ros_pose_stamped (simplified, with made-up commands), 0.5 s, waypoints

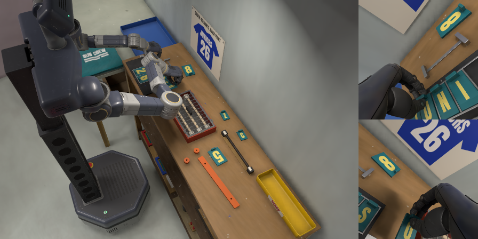R 524 49 82, 7 -10 -99, 100 0 7, 2, tips 16 37 124, 24 54 126, 7 54 126, -10 43 56, -22 42 51. L 521 327 33, 5 23 -97, -100 -6 -7, 2, tips 14 -38 124, 25 -54 126, 7 -56 125, -10 -43 56, -22 -42 51. Base. Camera 59 -969 1243, 26 54 -80, 90 -43 0
right_pose: {position: {x: 0.5241, y: 0.0488, z: 0.0825}, orientation: {x: 0.706, y: 0.706, z: -0.009, w: 0.059}}
right_gripper: {position: 0.0023}
right_thumb: {thumb_x: 0.0157, thumb_y: 0.0368, thumb_z: 0.1244}
right_index: {index_x: 0.0242, index_y: 0.0542, index_z: 0.1257}
right_middle: {middle_x: 0.0069, middle_y: 0.0541, middle_z: 0.1256}
right_ring: {ring_x: -0.0099, ring_y: 0.0432, ring_z: 0.0557}
right_little: {little_x: -0.0218, little_y: 0.0416, little_z: 0.0512}
left_pose: {position: {x: 0.5210, y: 0.3273, z: 0.0334}, orientation: {x: -0.725, y: 0.678, z: 0.060, w: 0.104}}
left_gripper: {position: 0.0022}
left_thumb: {thumb_x: 0.0140, thumb_y: -0.0376, thumb_z: 0.1240}
left_index: {index_x: 0.0247, index_y: -0.0541, index_z: 0.1256}
left_middle: {middle_x: 0.0068, middle_y: -0.0555, middle_z: 0.1254}
left_ring: {ring_x: -0.0100, ring_y: -0.0435, ring_z: 0.0556}
left_little: {little_x: -0.0221, little_y: -0.0422, little_z: 0.0507}
base: {forward: 0.0000, left: 0.0000, turn_left: 0.000}

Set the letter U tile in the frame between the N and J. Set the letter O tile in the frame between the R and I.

right_pose: {position: {x: 0.5242, y: 0.0488, z: 0.0825}, orientation: {x: 0.706, y: 0.706, z: -0.009, w: 0.059}}
right_gripper: {position: 0.0000}
right_thumb: {thumb_x: 0.0172, thumb_y: 0.0498, thumb_z: 0.1202}
right_index: {index_x: 0.0226, index_y: 0.0481, index_z: 0.1234}
right_middle: {middle_x: 0.0056, middle_y: 0.0477, middle_z: 0.1224}
right_ring: {ring_x: -0.0100, ring_y: 0.0435, ring_z: 0.0555}
right_little: {little_x: -0.0213, little_y: 0.0412, little_z: 0.0516}
left_pose: {position: {x: 0.5223, y: 0.3295, z: 0.0294}, orientation: {x: -0.727, y: 0.683, z: 0.052, w: 0.051}}
left_gripper: {position: 0.0061}
left_thumb: {thumb_x: 0.0140, thumb_y: -0.0345, thumb_z: 0.1241}
left_index: {index_x: 0.0247, index_y: -0.0564, index_z: 0.1257}
left_middle: {middle_x: 0.0065, middle_y: -0.0577, middle_z: 0.1255}
left_ring: {ring_x: -0.0101, ring_y: -0.0437, ring_z: 0.0555}
left_little: {little_x: -0.0217, little_y: -0.0422, little_z: 0.0507}
base: {forward: 0.0000, left: -0.0001, turn_left: 0.000}
